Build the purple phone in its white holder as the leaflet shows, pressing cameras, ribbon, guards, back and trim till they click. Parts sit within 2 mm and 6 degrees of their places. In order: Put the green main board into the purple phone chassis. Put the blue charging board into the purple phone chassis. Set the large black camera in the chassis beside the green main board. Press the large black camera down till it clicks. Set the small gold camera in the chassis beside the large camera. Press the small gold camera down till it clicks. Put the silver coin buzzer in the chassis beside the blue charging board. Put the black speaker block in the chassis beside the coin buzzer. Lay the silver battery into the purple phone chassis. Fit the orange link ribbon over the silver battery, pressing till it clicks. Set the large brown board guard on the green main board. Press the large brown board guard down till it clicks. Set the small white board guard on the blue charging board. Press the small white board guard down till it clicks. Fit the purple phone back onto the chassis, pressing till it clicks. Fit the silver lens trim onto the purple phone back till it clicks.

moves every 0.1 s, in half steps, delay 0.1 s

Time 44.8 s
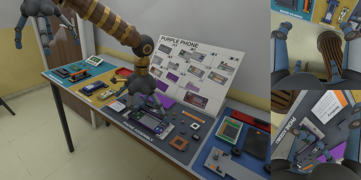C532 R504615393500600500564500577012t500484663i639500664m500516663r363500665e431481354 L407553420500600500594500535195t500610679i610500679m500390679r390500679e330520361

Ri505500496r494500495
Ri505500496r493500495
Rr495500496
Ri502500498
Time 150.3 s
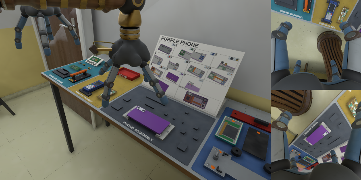C532 R492578373500600500564500577195t500390679i646500658m500610679r354500658e409494312 L407553420500600500594500535195t500610679i610500679m500390679r390500679e330520361

hold
hold
hold
hold
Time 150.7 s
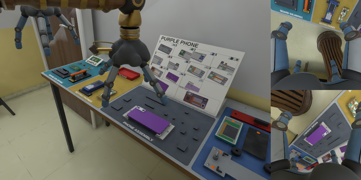C532 R492578373500600500564500577195t500390679i646500658m500610679r354500658e409494312 L407553420500600500594500535195t500610679i610500679m500390679r390500679e330520361

hold
hold
hold
hold
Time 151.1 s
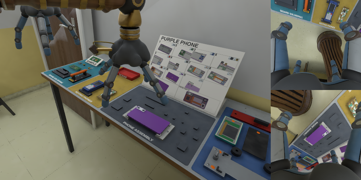C532 R492578373500600500564500577195t500390679i646500658m500610679r354500657e409494312 L407553420500600500594500535195t500610679i610500679m500390679r390500679e330520361

done
